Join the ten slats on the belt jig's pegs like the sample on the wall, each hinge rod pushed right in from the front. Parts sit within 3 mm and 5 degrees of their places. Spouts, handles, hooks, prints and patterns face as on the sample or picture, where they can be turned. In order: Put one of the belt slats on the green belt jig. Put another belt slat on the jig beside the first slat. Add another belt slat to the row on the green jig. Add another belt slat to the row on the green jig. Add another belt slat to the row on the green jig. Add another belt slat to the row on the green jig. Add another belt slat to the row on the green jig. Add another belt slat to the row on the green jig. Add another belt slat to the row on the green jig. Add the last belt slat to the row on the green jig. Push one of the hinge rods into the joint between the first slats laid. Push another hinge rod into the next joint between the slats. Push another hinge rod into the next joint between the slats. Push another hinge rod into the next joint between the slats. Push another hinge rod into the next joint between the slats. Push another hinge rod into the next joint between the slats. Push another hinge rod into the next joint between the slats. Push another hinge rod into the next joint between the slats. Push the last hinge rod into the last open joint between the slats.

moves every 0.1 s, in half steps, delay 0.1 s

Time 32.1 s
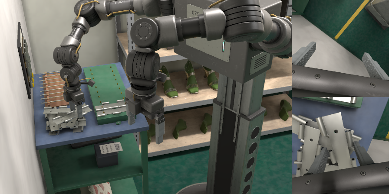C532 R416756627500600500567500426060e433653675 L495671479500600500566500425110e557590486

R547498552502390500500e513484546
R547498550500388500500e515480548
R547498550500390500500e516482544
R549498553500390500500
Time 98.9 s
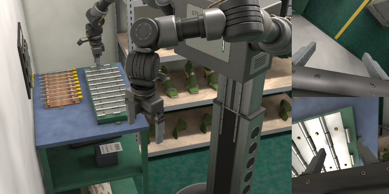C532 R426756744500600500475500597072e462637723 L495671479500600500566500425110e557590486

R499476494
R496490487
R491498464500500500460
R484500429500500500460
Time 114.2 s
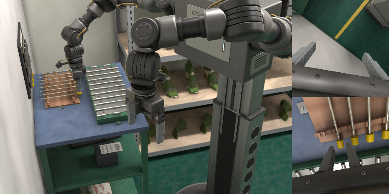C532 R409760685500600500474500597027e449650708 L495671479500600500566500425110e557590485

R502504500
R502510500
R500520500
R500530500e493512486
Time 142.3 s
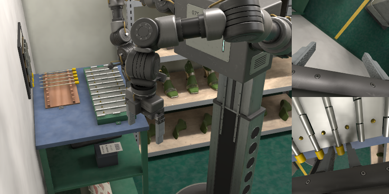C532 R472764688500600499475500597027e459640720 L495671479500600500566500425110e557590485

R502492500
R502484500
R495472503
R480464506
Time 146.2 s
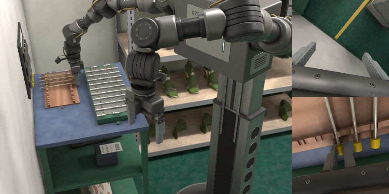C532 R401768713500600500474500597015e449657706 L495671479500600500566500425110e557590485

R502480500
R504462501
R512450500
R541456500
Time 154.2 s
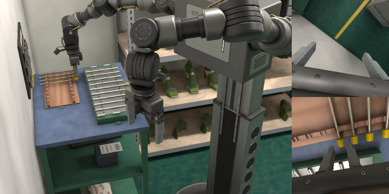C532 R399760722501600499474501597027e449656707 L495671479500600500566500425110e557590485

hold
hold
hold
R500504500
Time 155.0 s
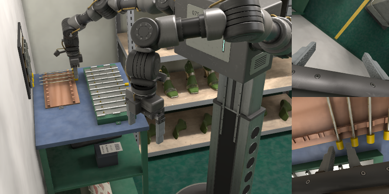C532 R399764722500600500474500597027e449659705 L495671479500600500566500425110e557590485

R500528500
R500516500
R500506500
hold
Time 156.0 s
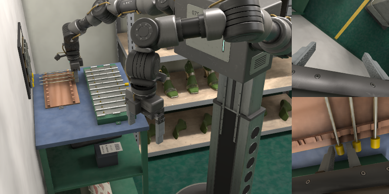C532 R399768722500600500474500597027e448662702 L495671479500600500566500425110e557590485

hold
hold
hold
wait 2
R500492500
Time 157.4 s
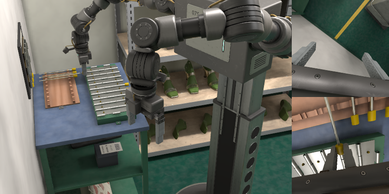C532 R415758723500600501474499597015e455643717 L495671479500600500566500425110e557590485

R655498499
R655500499
R653500500
R651500500
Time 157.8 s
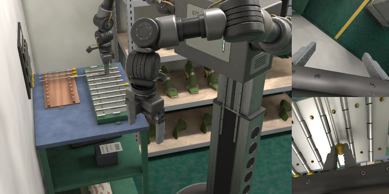C532 R445758722500600500474500597015e461628722 L495671479500600500566500425110e557590485

R651500502
R651500500
R653500500
R653500500
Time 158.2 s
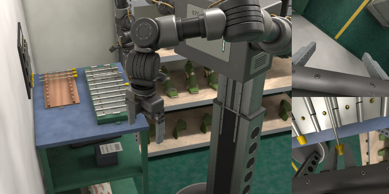C532 R475758723500600500474500597015e463626723 L495671479500600500566500425110e557590485

R647500501
R635504500
R614510500
R580522500
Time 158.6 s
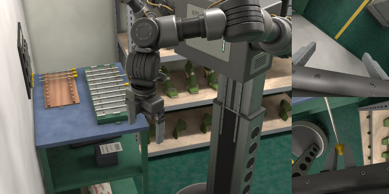C532 R504758723501600500474500597015e463638724 L495671479500600500566500425110e557590485

R545532501
R518530500
R504518499
R498508498
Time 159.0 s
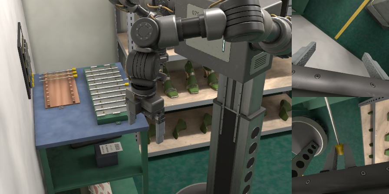C532 R512764724500600500474500597015e466652724 L495671479500600500566500425110e557590485

hold
hold
hold
R496500499
R492500498
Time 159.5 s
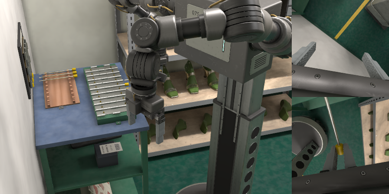C532 R512764723500600500474500597015e466653724 L495671479500600500566500425110e557590485

R486500497
R483500494
R485500495
R488500498
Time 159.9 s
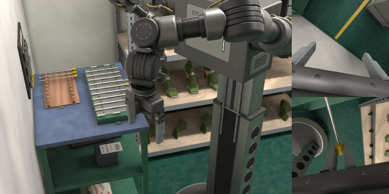C532 R510764723500600500474500597015e465651724 L495671479500600500566500425110e557590485

hold
R496500499
hold
hold
R493500496
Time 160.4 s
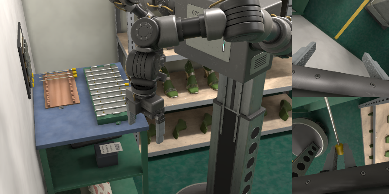C532 R509764723500600500474500597015e465650724 L495671479500600500566500425110e557590485

R485500495
R462500488
R436500483
R411500476
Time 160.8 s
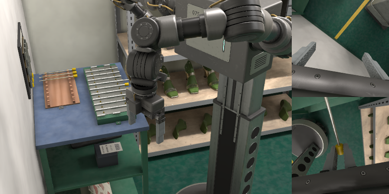C532 R504764721500600500475500597015e464648724 L496671479500600500566500425110e557590485

R397500473
R390500470
R392500470
R393500472
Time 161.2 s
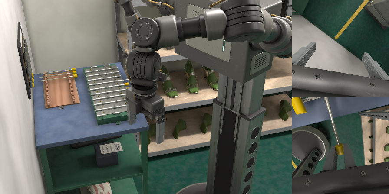C532 R486764717501600500474500597015e462637723 L496671479500600500566500425110e557590485

R399500474
R419498478
R438500483
R461500490
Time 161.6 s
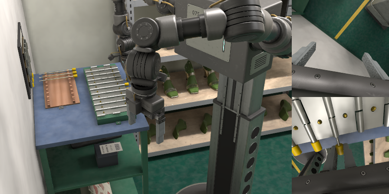C532 R469764712501600500474500597015e461633723 L496671479500600500566500425110e557590485

R475500493
hold
hold
hold
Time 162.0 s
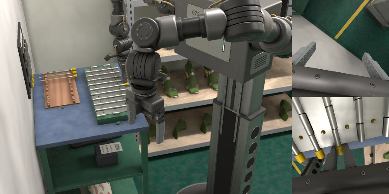C532 R466764711501600500474500597015e461633723 L496671479500600500566500425110e557590485

hold
R496500499500500502510
R500500500500500502512
hold
R502500500500500500500
hold
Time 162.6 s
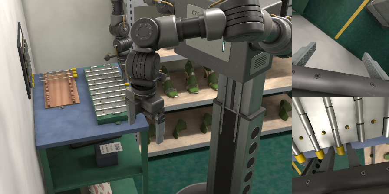C532 R465764711500600500474500597027e461632723 L495671479500600500566500425110e557590485

R502498500
R502492500
R502484500
R495472503
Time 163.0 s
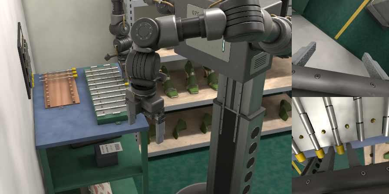C532 R466763711501600500474500597027e461631723 L495671479500600500566500425110e557590485

R480464506
R446470514
R414484523
R383496534
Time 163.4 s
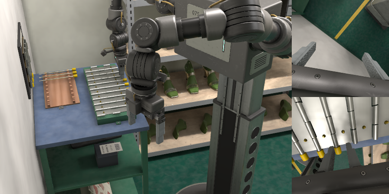C532 R459758713500600500474500597027e462626723 L496671479500600500566500425110e557590485

R366500538
R357502541
R355500540
R359498541
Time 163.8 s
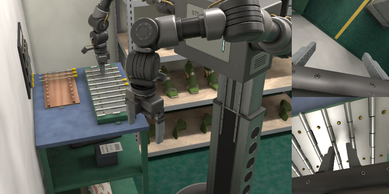C532 R432758721501600499474501597027e461630722 L495671479500600500566500425110e557590485

R362498540502500502500
R383500534
R411504527
R428506524
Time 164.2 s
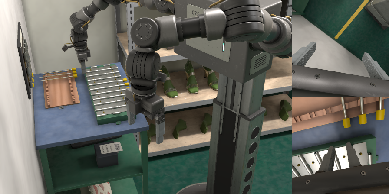C532 R407757728500600499474501597027e455645716 L495671479500600500566500425110e557590485

R446510516e454578423
R462514509e459566420
R476510505e474542446
Re489520473
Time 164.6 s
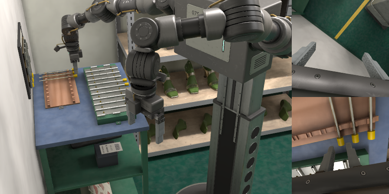C532 R397760730500600499474501597027e446663700 L495671479500600500566500425110e557590486

hold
hold
R502502502
hold
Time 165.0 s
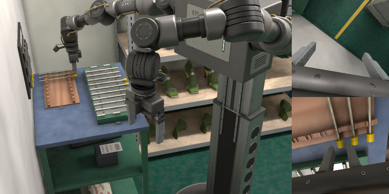C532 R397760731500600500474500597027e446663699 L495671479500600500566500425110e557590485

hold
R500502500
R500508500
R500520500500502500500
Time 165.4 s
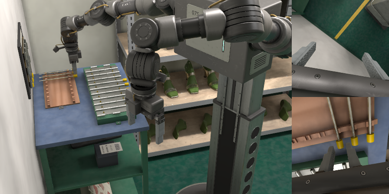C532 R396760731500600500474500597027e446664698 L495671479500600500566500425110e557590485

R500530500
R500532500
R500528500
R500518500
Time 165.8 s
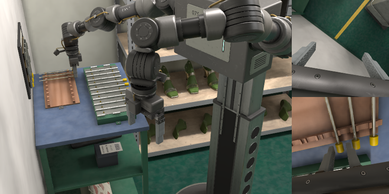C532 R396767731500600500475500597027e446671694 L495671479500600500566500425110e557590485

hold
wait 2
R500500498500500500480
hold
hold
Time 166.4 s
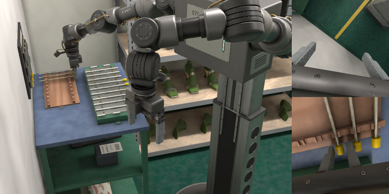C532 R397768731500600500475500597027e447673693 L495671479500600500566500425110e557590485

hold
hold
hold
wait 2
R500492500
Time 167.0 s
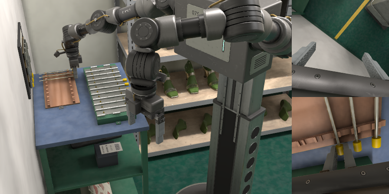C532 R397768731500600500475500597015e447673693 L495671479500600500566500425110e557590485

R502482502e498468522
R504464501e501436547
R514450503e512416570
R538458502e532410592
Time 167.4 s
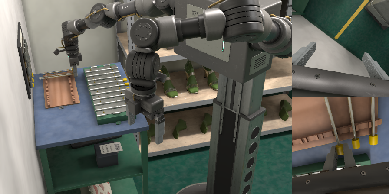C532 R397762731500600500475500597015e447662701 L495671479500600500566500425110e557590485

R558470504
R581484502
R604492500
R627498499
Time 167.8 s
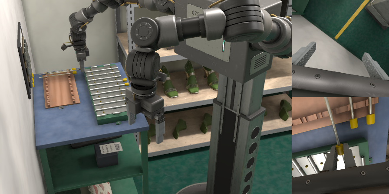C532 R412758732500600501475499597015e456643718 L495671479500600500566500425110e557590486

R643498498
R653500500
R656500503
R656500505
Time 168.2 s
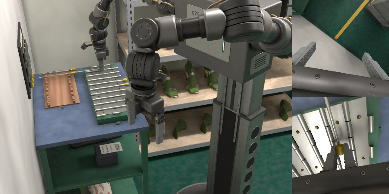C532 R437758732500600501475499597015e460631722 L495671479500600500566500425110e557590486

R652500504
R652500504498498500500
R652500504
R652500504
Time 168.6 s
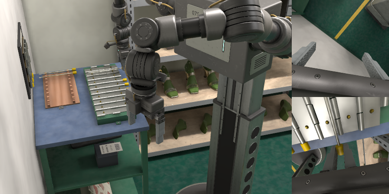C532 R471758734500600500474500597015e462627723 L495671479500600500566500425110e557590486

R650500504
R644502504
R628506503
R602514502
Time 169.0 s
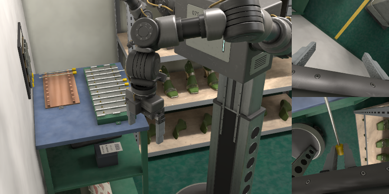C532 R500758735500600500474500597015e463639724 L495671479500600500566500425110e557590485

R567528501
R533534500
R510526500
R502514498
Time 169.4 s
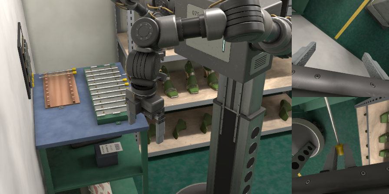C532 R509764735500600500474500597015e466651725 L495671479500600500566500425110e557590486

R500504500
hold
hold
R498498500
R492500498
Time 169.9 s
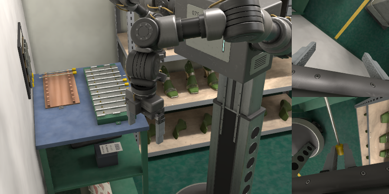C532 R509764735500600500474500597015e466651725 L495671479500600500566500425110e557590485

R484500497
R480500496
R483498494
R489500496
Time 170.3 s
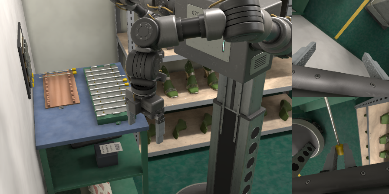C532 R507764735500600500474500597015e465649725 L495671479500600500566500425110e557590486

hold
R496500499
hold
hold
R493500496
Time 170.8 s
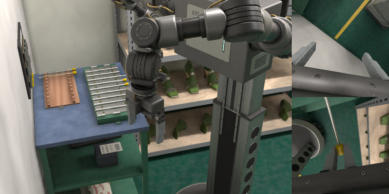C532 R505764734500600500474500597015e465648724 L495671479500600500566500425110e557590486

R483498494
R459500490
R434500483
R411500476
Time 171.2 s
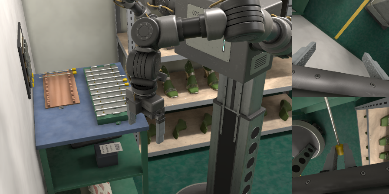C532 R499764733500600500474500597015e463644724 L496671479500600500566500425110e557590486

R397500473
R391500472
R391500472
R392500470
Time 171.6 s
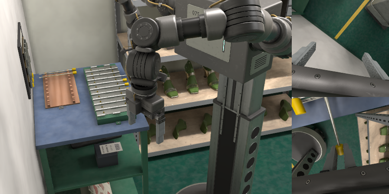C532 R480764728500600500474500597015e462634723 L496671479500600500566500425110e557590486

R398500471
R417500477
R438500483
R459500490
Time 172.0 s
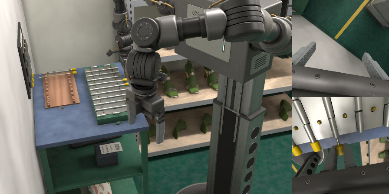C532 R466764724501600500474500597015e461632723 L496671479500600500566500425110e557590486

R475500493
hold
hold
R492500498
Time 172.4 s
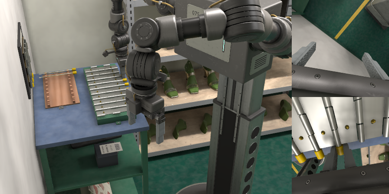C532 R462764723501600500474500597015e461631723 L496671479500600500566500425110e557590486

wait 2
R496500499500502502510
R500500500500502502512
hold
R504500501
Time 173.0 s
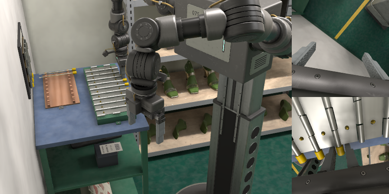C532 R462764723500600500475500597027e461631723 L495671479500600500566500425110e557590486

hold
hold
R502492498
R502484500
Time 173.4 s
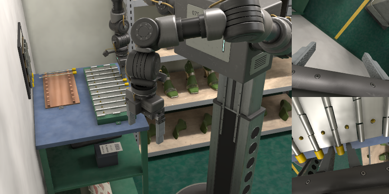C532 R463764723500600500475500597027e461631723 L496671479500600500566500425110e557590485

R498472502
R489466504
R464470509500500502500
R431484517499500506500
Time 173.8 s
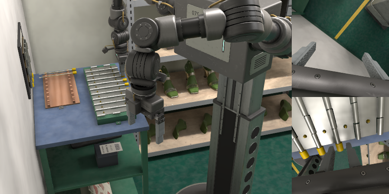C532 R460758724499600500475500597027e462625723 L495671479500600500566500425110e557590486

R393496527498498508500
R369500533498498510500
R356500536498500510500
R352500538498500510500
